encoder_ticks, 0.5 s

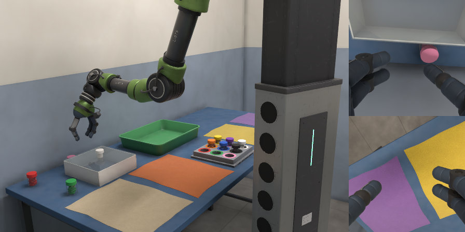R joints 37 -2 118 -31 -90 -134, 360 -499 228, 0 1 -100, 0 100 1, 60, tips 0 -39 145, 12 38 146, -12 38 146. L joints 21 16 80 -40 -85 -86, 549 471 135, 19 6 -98, -35 94 -1, 39, tips 0 29 146, 12 -28 146, -12 -28 146. Torso joints 745. Base. Camera -779 835 555, 83 -50 -26, -52 -85 -3
2469,2026,3395,1701,1024,520,60,0,-39,145,12,38,146,-12,38,146,2282,2225,2959,1595,1077,1068,39,0,29,146,12,-28,146,-12,-28,146,745,0,0,2048

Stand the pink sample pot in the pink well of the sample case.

2468,2026,3395,1700,1024,520,60,0,-39,145,12,38,146,-12,38,146,2331,2313,2742,1575,1178,1158,39,0,28,145,12,-27,146,-12,-28,146,745,0,0,2048
